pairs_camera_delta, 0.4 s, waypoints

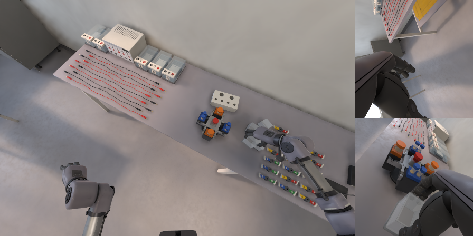R 417 125 770, 0 37 93, -72 -65 26, 54, tips 15 11 125, 23 80 125, 5 80 125, -12 43 55, -28 40 51. L -449 276 595, -68 57 46, 24 77 -59, 96, tips 15 12 123, 26 -105 124, 5 -106 125, -16 -106 122, -40 -102 103. Base. Camera 916, 0 -36 -93

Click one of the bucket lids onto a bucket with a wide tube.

R: position x=-51 y=-80 z=-28 rotation rx=+0.0 ry=-1.9 rz=-5.2 grip=-15 thumb thumb_x=+4 thumb_y=+42 thumb_z=-12 index index_x=-2 index_y=-22 index_z=-4 middle middle_x=+0 middle_y=-20 middle_z=-5 ring ring_x=+0 ring_y=-1 ring_z=+0 little little_x=+0 little_y=+0 little_z=+0 | L: position x=+0 y=+0 z=+0 | base forward=+0 left=+0 turn_left=+0.0
